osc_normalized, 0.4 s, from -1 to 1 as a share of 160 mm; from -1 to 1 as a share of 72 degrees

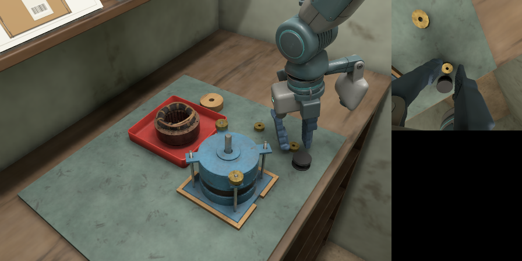R 365 -377 38, -13 -5 -99, -94 -32 14, 31. Camera 412 180 545, 25 -71 -66, -96 -28 -6

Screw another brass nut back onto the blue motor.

[0.029, 0.024, -0.068, 0.000, 0.000, 0.000, 0.31]
